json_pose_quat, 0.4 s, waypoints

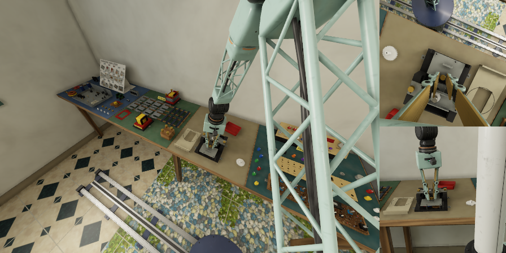R 579 370 62, 1 0 -100, -25 97 0, 24. Camera 51 248 782, 61 33 -72, 48 -88 0
{"arm": {"position": [0.579, 0.370, 0.062], "rotation": [0.003, -0.128, 0.992, -0.001], "gripper": 0.024}}

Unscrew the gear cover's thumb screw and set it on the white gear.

{"arm": {"position": [0.578, 0.370, 0.062], "rotation": [0.002, 0.198, 0.980, -0.002]}}
